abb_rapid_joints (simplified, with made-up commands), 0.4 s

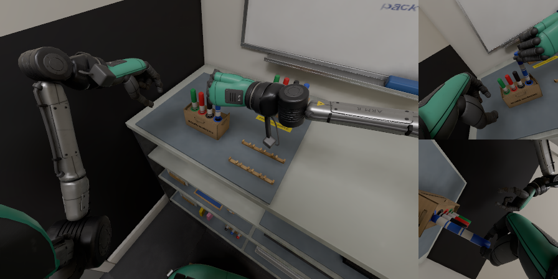R joints 94 31 -101 104 -15 -11 18, 560 125 205, 89 41 -21, -42 91 0, 5, tips 15 32 124, 16 58 125, 7 45 63, -10 43 56, -22 41 51. L joints 22 14 22 130 41 -96 -7, 483 279 197, 26 -21 -94, -93 20 -31, 18, tips 15 -24 125, 15 -70 126, 6 -43 74, -10 -40 66, -21 -39 60. Torso joints 235. Base. Head 16 42. Camera 138 22 482, 62 20 -76, 26 -96 -4
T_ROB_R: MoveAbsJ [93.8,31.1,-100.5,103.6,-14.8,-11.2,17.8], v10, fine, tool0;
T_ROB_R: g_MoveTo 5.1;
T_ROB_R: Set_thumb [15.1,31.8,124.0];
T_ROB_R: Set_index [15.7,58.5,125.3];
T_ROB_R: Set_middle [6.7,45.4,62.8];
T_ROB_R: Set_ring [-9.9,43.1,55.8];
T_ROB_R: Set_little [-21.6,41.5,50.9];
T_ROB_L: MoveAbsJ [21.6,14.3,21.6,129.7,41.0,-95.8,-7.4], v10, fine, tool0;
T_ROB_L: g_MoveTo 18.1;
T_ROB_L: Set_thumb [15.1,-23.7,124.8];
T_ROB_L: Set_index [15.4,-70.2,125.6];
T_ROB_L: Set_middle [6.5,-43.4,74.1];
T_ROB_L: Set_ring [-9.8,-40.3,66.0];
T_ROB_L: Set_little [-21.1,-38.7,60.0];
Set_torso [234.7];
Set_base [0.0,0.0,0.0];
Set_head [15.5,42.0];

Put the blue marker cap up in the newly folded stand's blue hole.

T_ROB_R: MoveAbsJ [93.1,30.9,-100.3,103.6,-15.2,-11.5,17.6], v20, fine, tool0;
T_ROB_R: g_MoveTo 0.0;
T_ROB_R: Set_thumb [16.9,46.2,119.2];
T_ROB_R: Set_index [17.8,44.4,120.2];
T_ROB_R: Set_ring [-10.0,43.4,55.6];
T_ROB_R: Set_little [-21.3,41.5,50.9];
T_ROB_L: g_MoveTo 17.9;
T_ROB_L: Set_thumb [15.1,-23.0,124.8];
T_ROB_L: Set_index [15.4,-70.1,125.6];
T_ROB_L: Set_middle [6.5,-43.5,74.3];
T_ROB_L: Set_ring [-9.9,-40.3,65.3];
T_ROB_L: Set_little [-20.8,-38.6,60.0];
Set_base [0.1,0.2,0.0];
